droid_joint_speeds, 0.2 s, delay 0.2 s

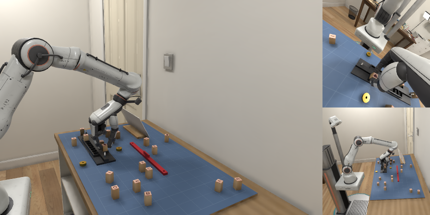R joints -21 27 87 -36 128 149, 479 174 56, 0 -1 -100, -100 -9 0, 8, tips 21 45 177, 22 85 178, 10 64 89, -15 61 79, -31 60 72. Torso joints 359. Base. Camera 286 -806 489, 41 87 -26, 91 -42 3

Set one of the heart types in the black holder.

[0.00, -0.03, -0.02, -0.05, 0.08, -0.05, 0.89, -0.001, -0.012, 0.000, 0.000, 0.016, 0.000, 0.000, -0.008, 0.020, 0.000, -0.009, 0.015, 0.001, -0.008, 0.013, 0.000, 0.000, 0.000, 0.00]
